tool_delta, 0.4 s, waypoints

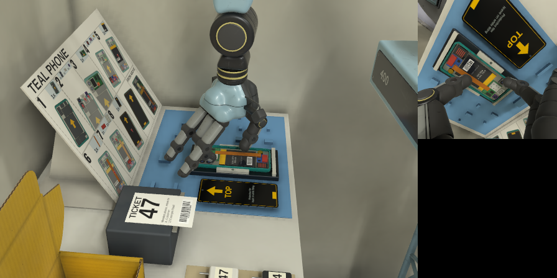R 52 570 812, 0 100 2, -86 1 -51, 61, tips 0 -43 168, 30 125 157, 0 41 169, -30 125 157. Camera 618, 1 55 83, 100 -2 0

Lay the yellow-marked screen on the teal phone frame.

R517501500501500429501t500500500i500500500m500500500r500500500
